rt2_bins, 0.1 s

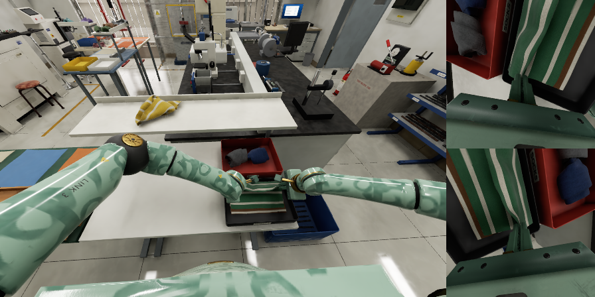R 419 -284 78, 41 11 -91, 91 -3 41, 2. L 419 -61 80, 41 -9 -91, -91 -2 -41, 2. Base. Head -3 48. Camera 112 -4 687, 67 -3 -74, -5 -100 0

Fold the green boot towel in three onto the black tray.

0 125 128 126 128 124 128 255 125 128 125 129 124 129 255 128 128 128 128 128
